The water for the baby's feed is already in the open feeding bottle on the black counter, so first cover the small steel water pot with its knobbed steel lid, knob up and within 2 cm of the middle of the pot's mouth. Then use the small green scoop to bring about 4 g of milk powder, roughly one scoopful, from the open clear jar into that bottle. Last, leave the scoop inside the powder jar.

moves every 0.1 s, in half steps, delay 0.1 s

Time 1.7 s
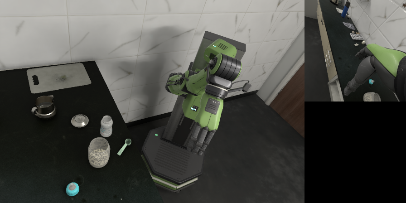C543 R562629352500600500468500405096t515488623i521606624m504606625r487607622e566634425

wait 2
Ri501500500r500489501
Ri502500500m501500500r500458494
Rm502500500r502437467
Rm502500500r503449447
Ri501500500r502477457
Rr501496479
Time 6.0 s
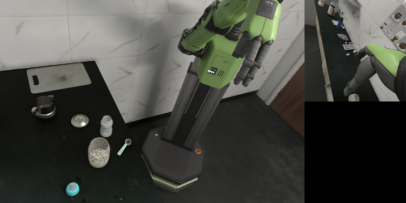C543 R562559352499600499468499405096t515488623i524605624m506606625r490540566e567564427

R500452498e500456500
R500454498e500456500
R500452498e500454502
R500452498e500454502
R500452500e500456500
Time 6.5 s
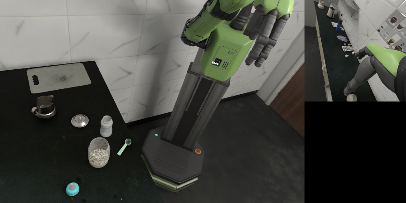C543 R562547352499600499468499405096t515488623i524605624m506606625r490540566e567551427

R500454500e500456500
R500456498e500458500
R500458498e498460496
R500462498e497468490
R500470498e497476490
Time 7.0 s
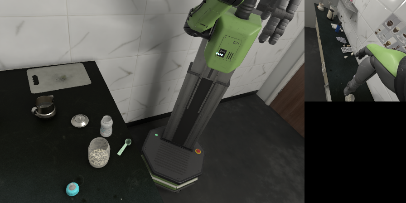C543 R562535352500600500468500405096t515488623i524605624m506606625r490540566e567539426

R500478498e498480496
R500486500e500486500
R500490502e500492502
hold
hold
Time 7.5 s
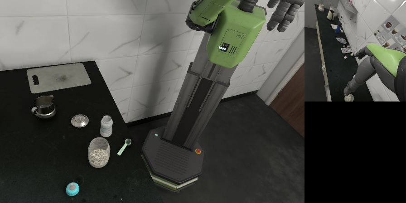C543 R562529352500600500468500405096t515488623i524605624m506606625r490540566e566534425

hold
R484516493504502498500t500506501i500490501m500493500
R467536486506502494500t500512501i500485501m500488500
R445558478509504493500t500512501i500487500m500488500
R426574471511506491500t500513500i500489500m500488500
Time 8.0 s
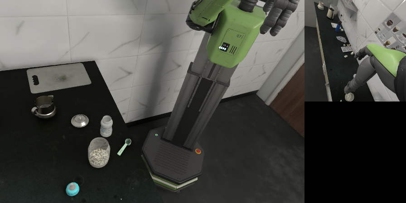C543 R559533351502600502467503405089t515494624i524596626m506600625r490540566e564536423

R414582470509508491500t500512500i500488500m500488500
R411584476505508492500t500513500i500487500m500488500
R413586482500508494500t500513500i500489500m500488500
R413586486498508496500t500510500i500495500m500490500
R410586492496510498500t500503500i500497500m500495500
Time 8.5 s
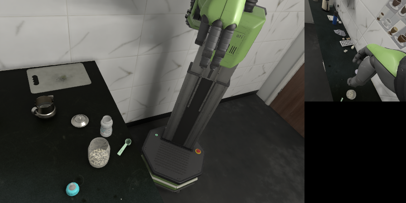C543 R537555345510599508462511408051t515513624i524577625m506581625r490540566e549556413

R412586500494512500500t500502500m500497500
R413590510494514502500i500498500
R417592518496514504500t500506499i500496499m500496499r500501498
R422596525496516506500t500501500i500499500m500499500r500500499
R428596529496516506500i500501500
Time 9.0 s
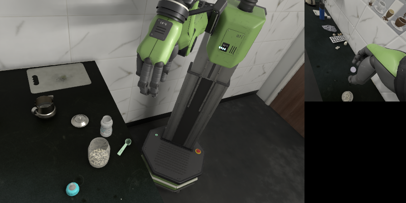C543 R514579345510599502451506413039t515519624i524573625m506574625r490540566e535584411

R431596535497518508500r500500501
R433596541497518508500
R437598546499518508500
R440600550501520508500
R446600552504520506500
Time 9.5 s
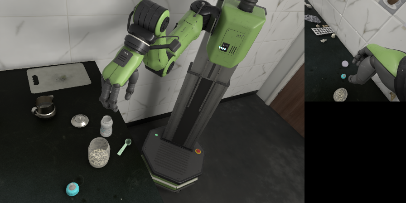C543 R495605355503600497437500422039t515519624i524574625m506574625r490540566e525613419

R448598555504520506500
R450598559506520506500
R450598561506520506500
R452596561508518507500
R453596563508518507500
